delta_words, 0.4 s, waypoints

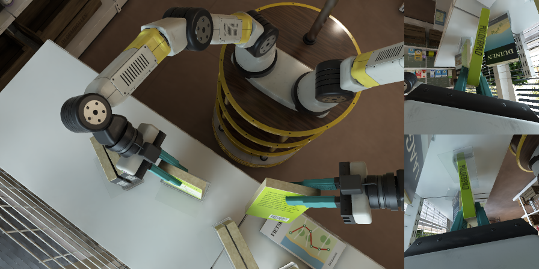R -62 776 90, 62 70 -37, 44 7 89, 21. L 185 707 43, -87 50 1, -18 -31 -93, 21. Camera 939, -1 97 24, 100 1 0

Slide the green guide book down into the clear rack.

R left 6 down 5 near 13 tipaway 2 tipright 1 close 21 L up 1 tipaway 0 close 21
